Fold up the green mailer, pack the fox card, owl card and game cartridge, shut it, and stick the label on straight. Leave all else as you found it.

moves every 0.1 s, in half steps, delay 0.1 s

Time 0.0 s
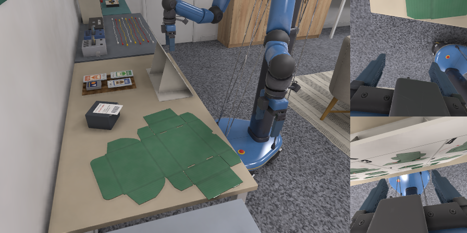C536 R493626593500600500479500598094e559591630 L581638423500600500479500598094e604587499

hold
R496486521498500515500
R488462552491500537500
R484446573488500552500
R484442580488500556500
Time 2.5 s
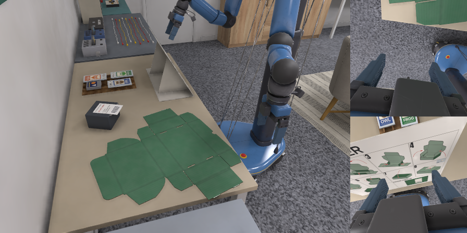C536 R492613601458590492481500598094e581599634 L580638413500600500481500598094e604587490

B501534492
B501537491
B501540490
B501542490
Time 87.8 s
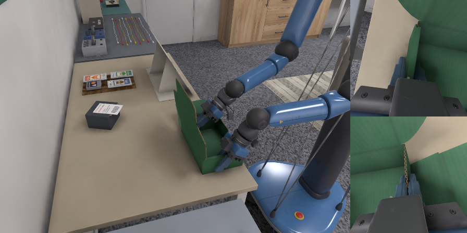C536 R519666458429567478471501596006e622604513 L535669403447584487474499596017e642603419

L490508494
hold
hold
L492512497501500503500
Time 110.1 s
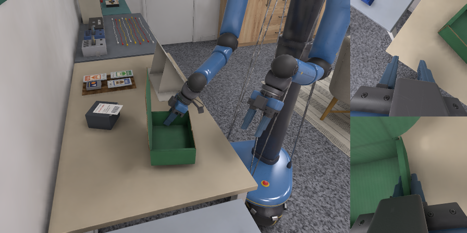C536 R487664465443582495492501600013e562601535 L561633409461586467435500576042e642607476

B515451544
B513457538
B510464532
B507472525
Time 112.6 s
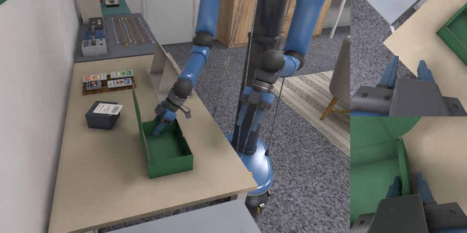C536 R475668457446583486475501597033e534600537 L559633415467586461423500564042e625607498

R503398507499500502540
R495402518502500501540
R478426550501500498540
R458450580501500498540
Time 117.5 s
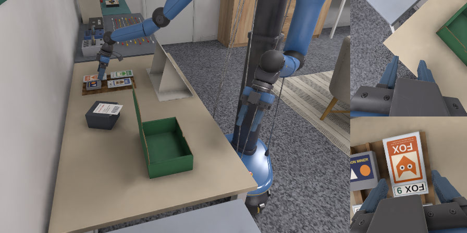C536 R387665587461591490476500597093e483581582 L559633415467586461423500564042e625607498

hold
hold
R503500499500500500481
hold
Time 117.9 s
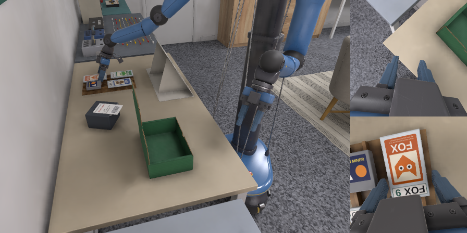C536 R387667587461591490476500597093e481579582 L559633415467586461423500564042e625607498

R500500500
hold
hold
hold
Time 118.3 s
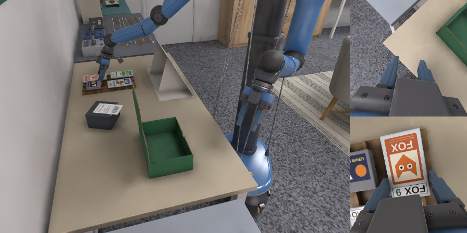C536 R387668587461591490476500597079e481579582 L559633415467586461423500564042e625607498

R500492500
R498464499
R499434497
R496426473
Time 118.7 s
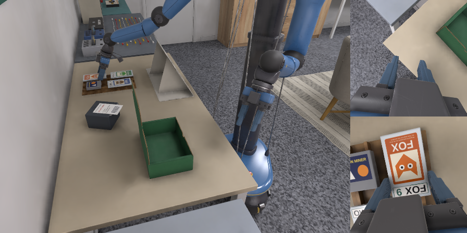C536 R386664586461591490476500597079e483581582 L559633415467586461423500564042e625607498

R488432440
R484440417
R487448406
R498446406
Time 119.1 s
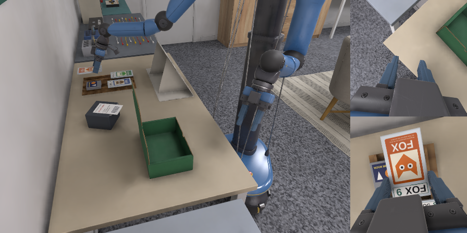C536 R384649575461591490476500597079e487585576 L559633415467586461423500564042e625607498

R512436410
R521430416
R522428417
R524430418
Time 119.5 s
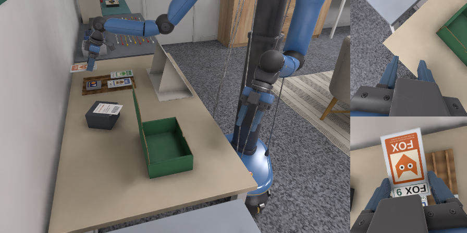C536 R386636555460591490476500597079e489587567 L559633415467586461423500564042e625607498

R528434418
R550448425
R573462435
R589472443
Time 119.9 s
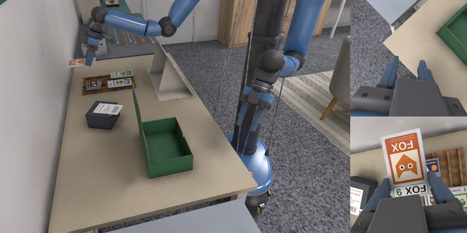C536 R394622537460591490476500597079e492589560 L559633415467586461423500564042e625607498

R595476447
R597484448
R597492448
R594510449
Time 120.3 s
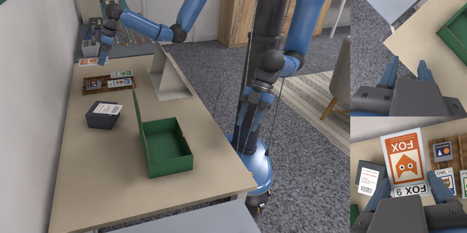C536 R414616525460591490476500597079e505596556 L559633415467586461423500564042e625607498

R592528449
R591538451
R591540451
R592542452
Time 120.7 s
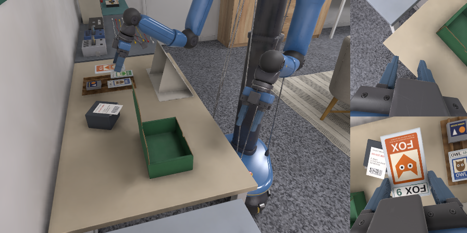C536 R434621513460591490476500597079e520602556 L559633415467586461423500564042e625607498

R591542451
R592540449
R591540451
R591542451
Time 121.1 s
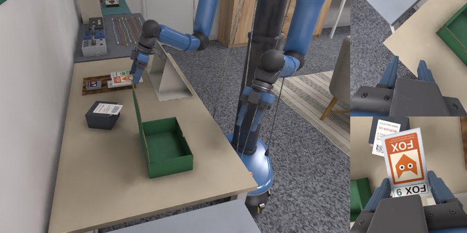C536 R455630502460591490476500597079e532605559 L559633415467586461423500564042e625607498

R591540451
R591540451
R591540451
R587538446
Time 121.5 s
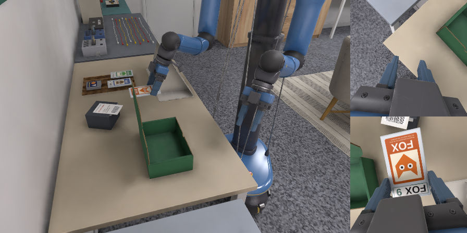C536 R475639491460591490476500597079e540607562 L559633415467586461423500564042e625607498

R578536441
R555524428
R528510418
R513502413
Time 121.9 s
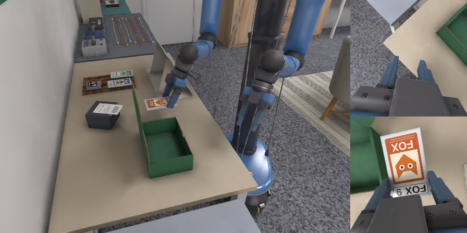C536 R491647478460591490476500597079e541606557 L559633415467586461423500564042e625607498

R507500412
R505498411
R504496412
R504496412
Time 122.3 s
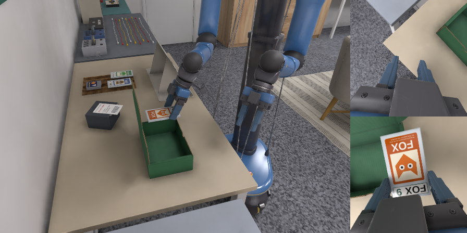C536 R493647458461591490476500597079e538601540 L559633415467586461423500564042e625607498

R503498414
R503498443
R501498479
hold
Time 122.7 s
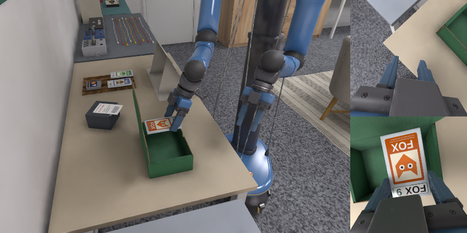C536 R494647441461591490476500597079e535593524 L559633415467586461423500564042e625607498

R500498504
hold
hold
R494532498
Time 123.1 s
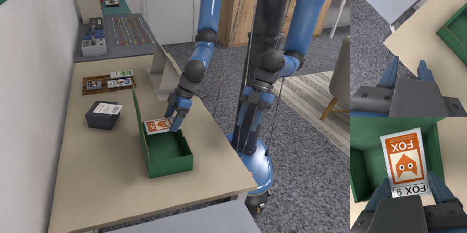C536 R494647441461591490476500597079e535593525 L559633415467586461423500564042e625607498

R488564497
R489576498
R497572498
R502562501
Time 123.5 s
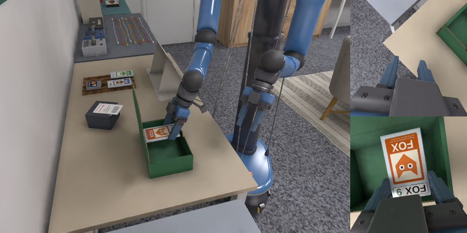C536 R492658440461591490476500597079e534592523 L559633415467586461423500564042e625607498

R503548502
R502532501
R500522500500500500510
R500512500500500500509
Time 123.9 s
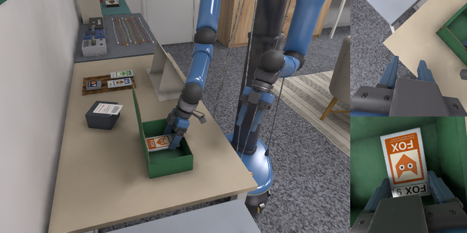C536 R492670440461591490476500597079e533590520 L559633415467586461423500564042e625607498

hold
hold
hold
hold
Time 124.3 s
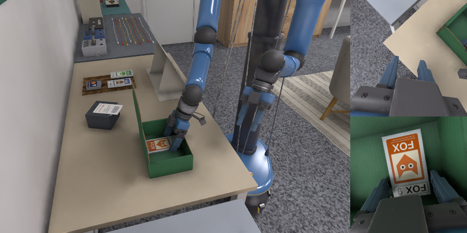C536 R492671440460591490476500597089e533589519 L559633415467586461423500564042e625607498

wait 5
R499498502 L500496500
R499486502e500484500 L500482500e500482500
R500468500e498464499 L500466500e500464500
R500452500e500458500 L500454500e498456499
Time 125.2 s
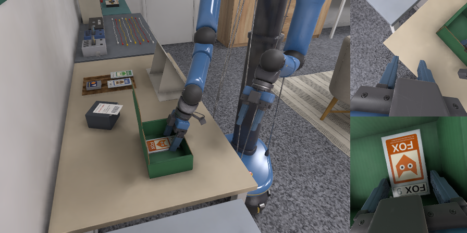C536 R492670440461591490476500597088e533588519 L559631415467586461423500564042e625606497

R502448501e501462506 L502448501e499458497
R502452501e501462503 L502452501e498460499
R502458501e500460500 L499460502e500460500
R500468500e499456497 L500470500e501460503
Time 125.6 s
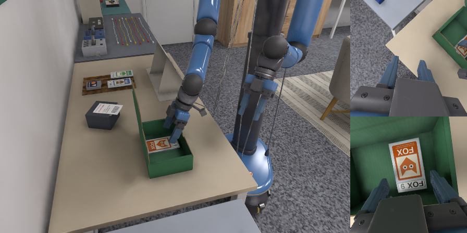C536 R492659440461591490476500597088e533579520 L559620415467586461423500564042e625597497

R500482500e497464493 L500482500e502470504
hold
R500500500 L500500500
hold
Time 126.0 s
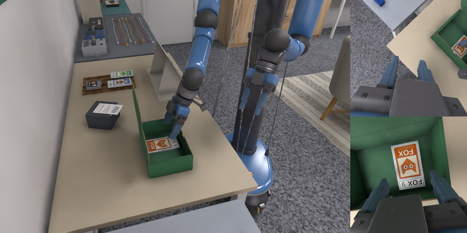C536 R492655440461591490476500597088e533572519 L559616415467586461423500564042e625590498

hold
R493472522502500497506
R486450548503500492500
R473464575502500489500
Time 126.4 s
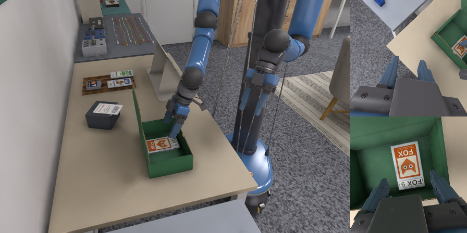C536 R492652442462592490476500597088e533574521 L559616415467586461423500564042e625591498

R460488593503500488500
R452500602505500484500
R451502599505500484500
R452502597505500484500
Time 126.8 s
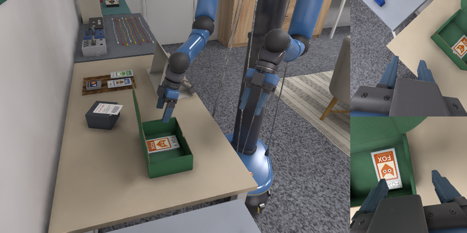C536 R484648461471595492476500597094e532583538 L559616415467586461423500564042e625591498

R452500597504500486500
R452500597504500486500
R452500597503500488500
R449502595503500492500
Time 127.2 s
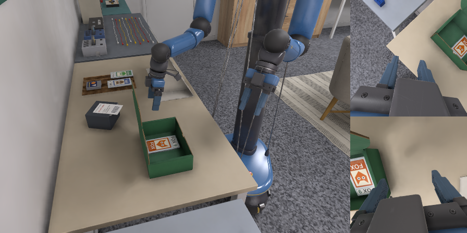C536 R473648482482598495475500597094e531587550 L559616415467586461423500564042e625591498

R444504592503500495500
R440504590
R440504590
R440506590
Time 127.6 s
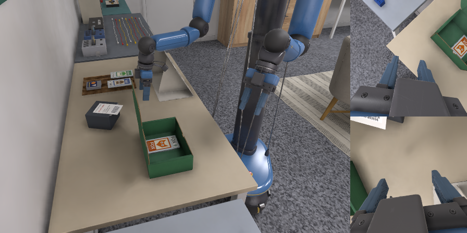C536 R461649503487599496475501597094e529588557 L559616415467586461423500564042e625591498

R440504590
R440504590
R438504589
R438506589
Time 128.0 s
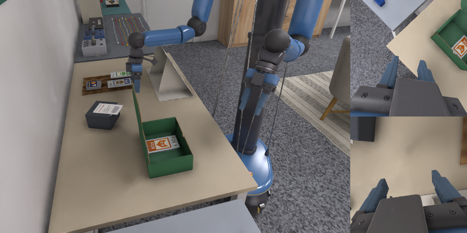C536 R448650523487599496475501597094e527588562 L559616415467586461423500564042e625591498

R440506590
R438504589
R438504589
R440504590
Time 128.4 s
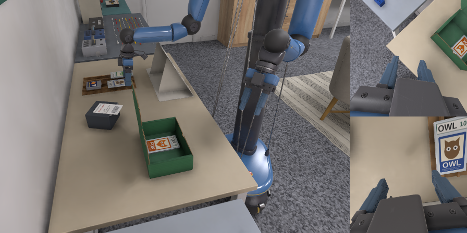C536 R434651543487599496475501597094e519586565 L559616415467586461423500564042e625591498

R442508587
R450526575
R461544558
R480532532
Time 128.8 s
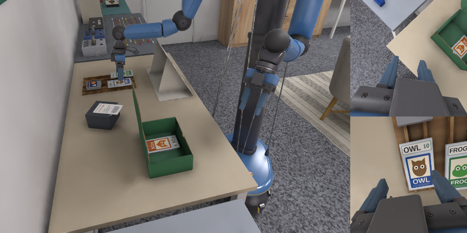C536 R422655562487599496475500597094e508582570 L559616415467586461423500564042e625591498

hold
hold
R502498497500498500500
R501500498
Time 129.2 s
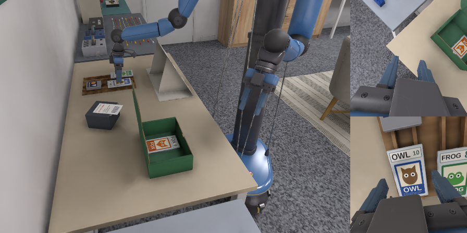C536 R419659566487599496475500597094e504580571 L559616415467586461423500564042e625591498

R500500500500500500500
R499504502
R498522503
R495540504
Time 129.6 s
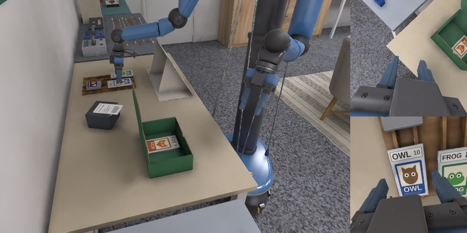C536 R419659566487599496474500597094e504580571 L559616415467586461423500564042e625591498

R498542503
R500534500
R500518500
hold
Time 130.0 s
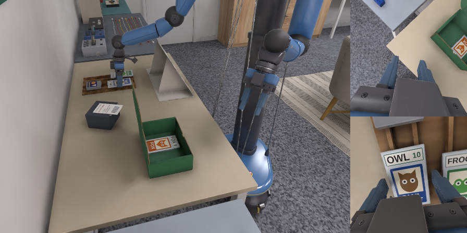C536 R419668567487599496474500597094e500578571 L559616415467586461423500564042e625591498

hold
R502498501500500500481
hold
hold
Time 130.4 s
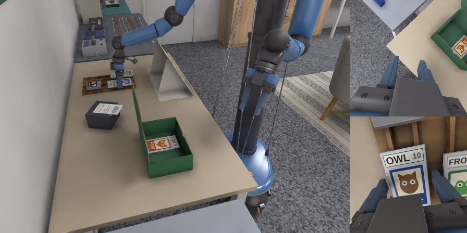C536 R419668567487599496474500597094e500578571 L559616415467586461423500564042e625591498

hold
hold
hold
hold
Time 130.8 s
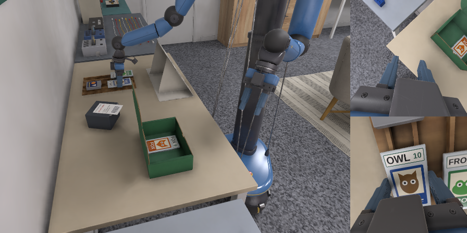C536 R419668567487599496474500597079e500578571 L559616415467586461423500564042e625591498

hold
R500496500
R500478500
R500456500
R500438500
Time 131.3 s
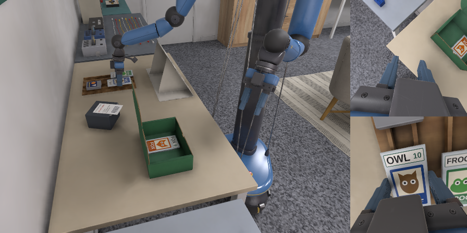C536 R419665567487599496474500597079e501578571 L559616415467586461423500564042e625591498

R504432493
R525446464
R548462433
R557468418
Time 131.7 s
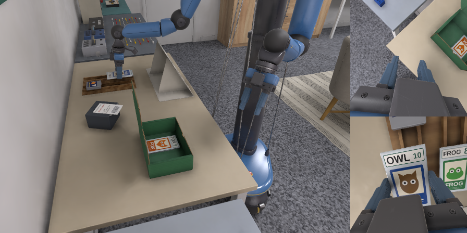C536 R422652562487599496474500597079e507582570 L559616415467586461423500564042e625591498

R557468415
R558470416
R558470416
R557470418
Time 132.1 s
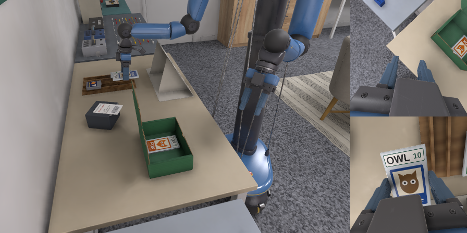C536 R435645543487599497475500597079e519586566 L559616415467586461423500564042e625591498

R556470417
R557470415500502500500
R558470416
R557470418
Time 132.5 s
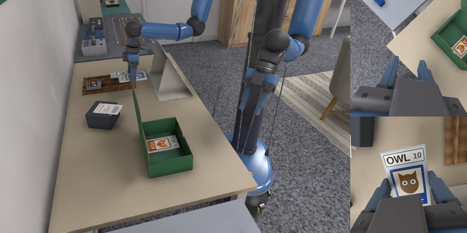C536 R448638525486599497475499597079e526588563 L559616415467586461423500564042e625591498

R556470417
R556468417
R557468418
R557470418
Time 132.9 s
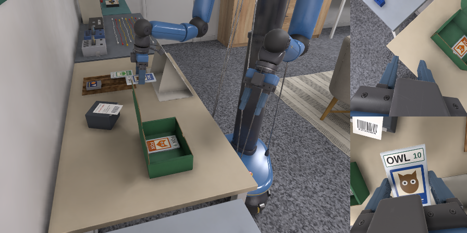C536 R460632506486599497476499597079e529588558 L559616415467586461423500564042e625591498

R557470418
R556468417
R552470422
R532482454
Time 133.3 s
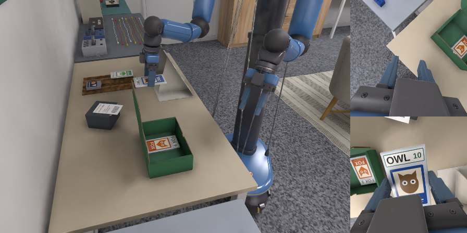C536 R473625488486599497476499597079e529587551 L559616415467586461423500564042e625591498

R510494485
hold
hold
hold
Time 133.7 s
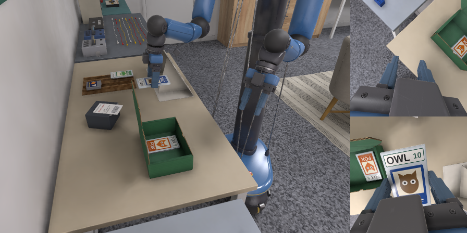C536 R475623484487599497475500597079e529586548 L559616415467586461423500564042e625591498

hold
R502504501 L500504500
R502514501e500516500 L500514500e500516500
R500530500e500534500 L502530501e500534500
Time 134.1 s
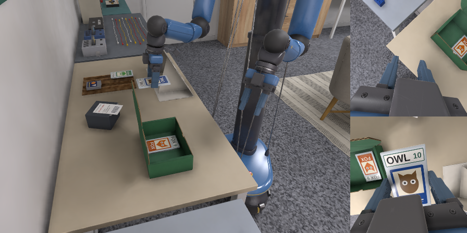C536 R475624484487599497475500597079e529586548 L559617415467586461423500564042e625591498

R500542500e500542500 L500542500e500542500
R498550499e502542501 L500552500e502540501
R500546500e502540501 L500546500e502540501
R500540500e500540500 L500542500e500540500
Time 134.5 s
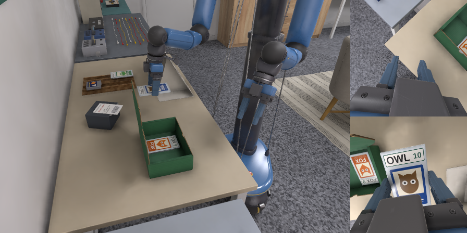C536 R475635484487599497475500597079e529594548 L559627415467586461423500564042e625599498

R500538500e500540500 L500538500e500540500
R500538500e500540500 L502538501e500540500
R502538501e500540500 L502538501e500540500
R500534500e500540500 L500536500e498540499
